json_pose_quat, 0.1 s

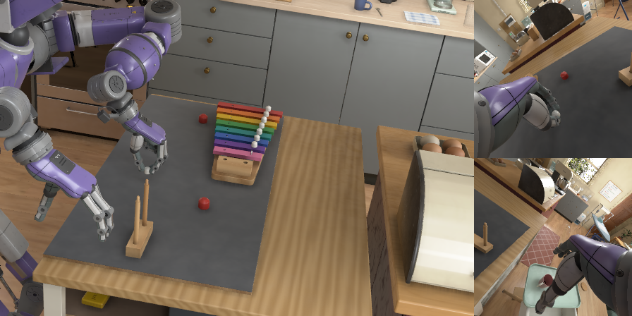R 388 -434 1098, 0 0 -100, 100 0 0, 96, tips 15 -12 123, 21 106 124, 4 106 125, -13 107 122. L 401 38 951, -1 0 -100, -98 -21 1, 9, tips 15 -34 124, 24 -59 125, 7 -57 125, -10 -41 58. Base. Camera 723 -1346 1767, -7 88 -48, 98 14 12
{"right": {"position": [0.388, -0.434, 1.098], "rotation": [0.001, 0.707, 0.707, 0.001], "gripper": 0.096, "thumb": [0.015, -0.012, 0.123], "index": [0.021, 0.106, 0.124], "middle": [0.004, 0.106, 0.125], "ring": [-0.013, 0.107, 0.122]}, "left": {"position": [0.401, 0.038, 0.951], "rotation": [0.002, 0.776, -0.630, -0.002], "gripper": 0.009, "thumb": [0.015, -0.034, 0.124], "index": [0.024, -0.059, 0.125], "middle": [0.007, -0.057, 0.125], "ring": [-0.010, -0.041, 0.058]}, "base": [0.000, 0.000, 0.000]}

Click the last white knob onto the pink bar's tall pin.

{"right": {"position": [0.388, -0.434, 1.097], "rotation": [0.000, 0.707, 0.707, 0.000]}, "left": {"position": [0.440, 0.072, 0.955], "rotation": [0.001, 0.777, -0.630, -0.002], "gripper": 0.000, "thumb": [0.016, -0.043, 0.122], "index": [0.023, -0.055, 0.124], "middle": [0.006, -0.054, 0.123], "ring": [-0.010, -0.042, 0.057]}}
